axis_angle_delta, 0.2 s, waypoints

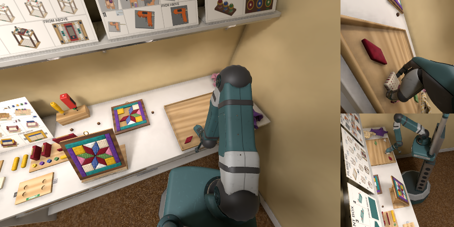R 441 40 21, 25 -34 -91, 80 60 0, 29, tips 15 16 124, 15 76 126, 7 44 74. Base. Head 9 56. Camera 10 184 864, 55 9 -83, 15 -99 0

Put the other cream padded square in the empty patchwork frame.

position: 0.0 0.0 0.0; rotation: 0.60 0.33 -0.73 1.1; gripper: 1.3; thumb: 0.0 0.7 -0.1; index: 0.0 -0.7 -0.1; middle: 0.0 0.0 -0.2
base: 0.0 0.0 0.0
head: 0.1 0.0
